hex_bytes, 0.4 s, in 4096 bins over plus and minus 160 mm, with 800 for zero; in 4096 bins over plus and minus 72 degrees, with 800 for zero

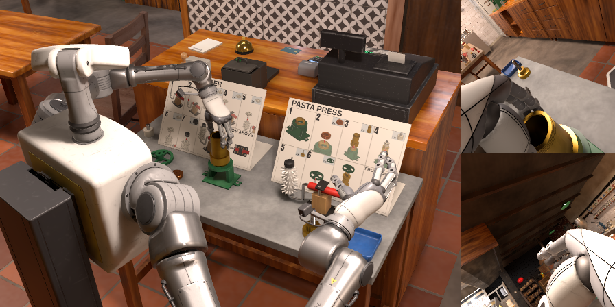R 241 726 982, 9 -2 100, 90 -43 -9, 104, tips 9 -10 133, 25 112 135, 7 113 135, -11 113 131. L -106 1001 1567, -2 100 1, -61 -2 79, 62, tips 12 -11 134, 26 -90 136, 7 -90 136, -11 -44 66. Base. Camera 1174, -4 56 83, 100 6 0

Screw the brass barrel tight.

7FC8037FF8008008000008008008008008008008008008008008008008058038097FB80835765A8008008008008008008008008008017FD825800800800
